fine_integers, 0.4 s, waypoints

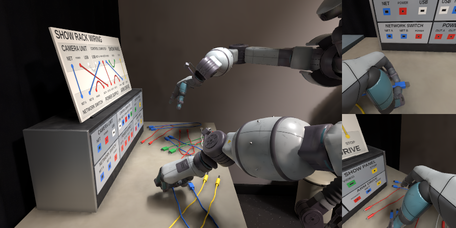R 780 -231 1008, 45 17 -88, 36 -93 0, 83, tips 21 -14 152, 22 125 154, 8 55 93. L 762 243 816, 18 -45 -87, -93 -36 -1, 2, tips 24 -41 133, 27 -71 136, 9 -56 78. Base. Camera 698 960 1275, 8 -96 -26, -100 -8 -1
77992,-23116,100842,-29115,-5375,-7406,8342,2142,-1381,15184,2198,12536,15414,834,5466,9275,76240,24339,81604,22996,-15896,6050,189,2372,-4118,13290,2693,-7076,13608,856,-5617,7751,0,0,0

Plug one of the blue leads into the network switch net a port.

77980,-23191,100920,-28987,-5533,-7384,8396,2124,-1353,15192,2184,12954,15255,833,5465,9265,80109,26701,88387,26827,-10391,6962,65,2706,-5807,12478,3093,-5369,12493,907,-5651,7741,-7,5,-4
